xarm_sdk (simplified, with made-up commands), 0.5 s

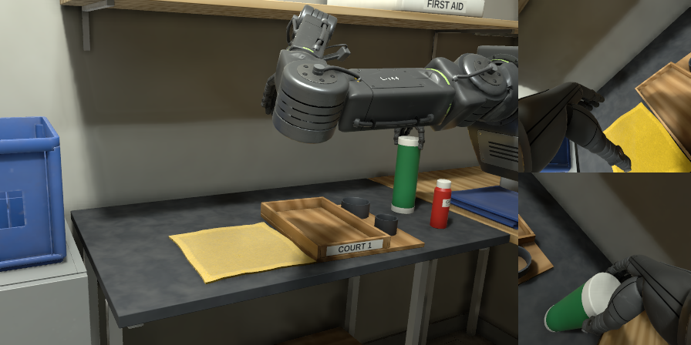R 537 -129 204, 0 0 -100, 99 17 0, 67, tips 13 0 104, 18 78 105, 3 79 105, -10 79 102, -24 82 89. L 401 358 322, 0 0 -100, -100 0 0, 81, tips 13 10 103, 18 -89 104, 3 -90 105, -11 -90 102, -24 -88 86. Base. Camera -520 908 468, 86 -45 -25, -46 -89 4
right.set_servo_cartesian([537.5, -129.0, 204.1, 180.0, -0.1, 99.9])
right.set_gripper_position(701)
right.move_thumb(12.8, -0.2, 104.3)
right.move_index(17.6, 78.3, 105.3)
right.move_middle(3.4, 79.4, 105.2)
right.move_ring(-10.4, 79.4, 102.2)
right.move_little(-23.7, 81.6, 89.1)
left.set_servo_cartesian([400.7, 358.0, 322.0, 179.9, -0.2, -89.7])
left.set_gripper_position(850)
left.move_thumb(12.6, 10.4, 103.3)
left.move_index(17.7, -89.1, 104.2)
left.move_middle(3.4, -89.6, 105.2)
left.move_ring(-10.5, -90.1, 102.1)
left.move_little(-23.7, -87.9, 85.7)
base.move(0.0, 0.0, 0.0)

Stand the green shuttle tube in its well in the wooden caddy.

right.set_servo_cartesian([537.7, -129.2, 205.4, 180.0, -0.1, 99.9])
right.set_gripper_position(481)
right.move_thumb(12.8, 11.6, 104.2)
right.move_index(17.6, 71.5, 105.2)
right.move_middle(3.4, 75.8, 105.2)
right.move_ring(-10.4, 71.2, 102.2)
right.move_little(-23.1, 72.0, 92.0)
left.set_servo_cartesian([400.6, 357.9, 322.1, 179.9, -0.2, -89.7])
